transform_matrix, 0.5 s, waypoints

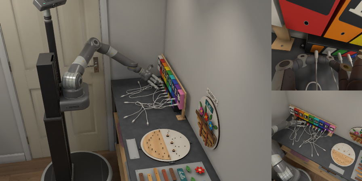R 762 328 887, 79 -18 -58, -3 -96 27, 5, tips 0 -16 157, 30 126 156, 0 12 159, -30 126 156. Base. Camera 215 -1890 2144, 13 85 -50, 99 -16 -1
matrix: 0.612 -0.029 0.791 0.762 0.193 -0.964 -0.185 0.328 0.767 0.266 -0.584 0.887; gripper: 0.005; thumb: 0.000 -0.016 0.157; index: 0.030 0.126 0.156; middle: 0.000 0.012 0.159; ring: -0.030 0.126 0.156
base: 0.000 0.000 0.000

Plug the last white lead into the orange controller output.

matrix: 0.613 -0.029 0.790 0.777 0.192 -0.964 -0.184 0.324 0.767 0.265 -0.585 0.890; gripper: 0.000; thumb: 0.000 0.002 0.145; index: 0.030 0.126 0.155; middle: 0.000 -0.015 0.140
base: 0.000 0.000 0.001
